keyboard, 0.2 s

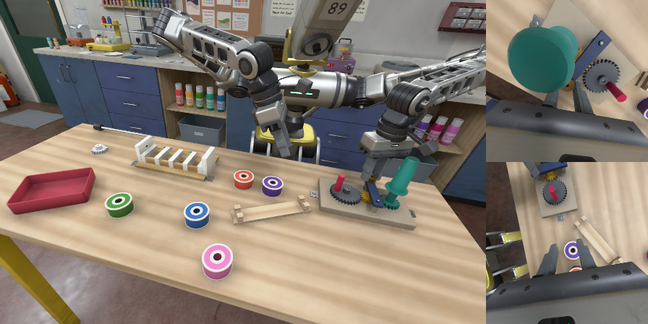R 118 268 470, 43 90 -11, -25 0 -97, 36. L 363 344 470, 0 100 0, -99 0 -17, 25. Base. Camera 411, 3 56 83, 100 -5 0

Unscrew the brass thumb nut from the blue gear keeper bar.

L> q24 x25
